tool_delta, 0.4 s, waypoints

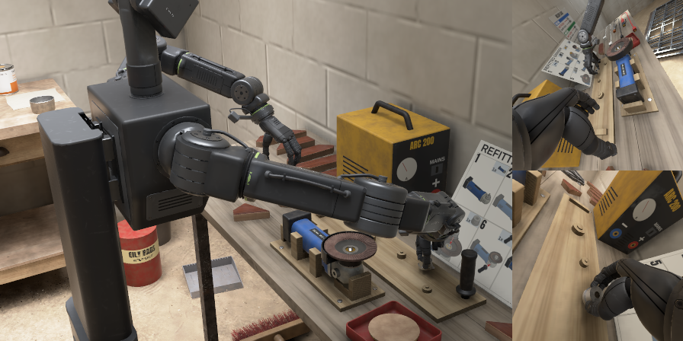R 347 828 1286, 0 100 0, 8 0 100, 22, tips 13 22 104, 20 55 105, 5 57 105, -9 34 48, -18 35 43. L 25 677 1550, 0 100 0, -84 0 55, 62, tips 13 -2 104, 17 -76 105, 3 -77 105, -10 -77 102, -23 -76 91. Base. Camera 856, -2 41 91, 100 5 0

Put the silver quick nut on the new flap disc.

R500500410500500500486t501513496i499495498m501492498r500501499l500500500 L501501500500500499501t500500500i500500500r500500500l500498499 B500500500
